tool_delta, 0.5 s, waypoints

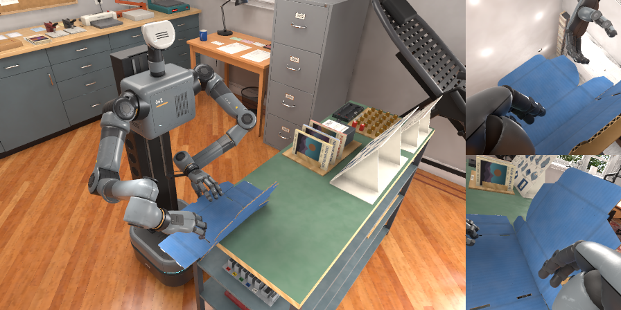R -138 820 710, 1 94 35, 99 -5 12, 72, tips 17 2 124, 28 91 125, 6 91 125, -17 91 121. L -88 910 939, 44 67 -60, -40 74 54, 96, tips 17 13 122, 29 -104 124, 6 -107 125, -18 -107 121. Base. Camera 1786, 1 59 81, 100 -1 0

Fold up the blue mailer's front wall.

R524507515511461467501t500500500i500500500m500500500r500501500 L500500500t500500500i500499500m500500500r500500500 B500500500
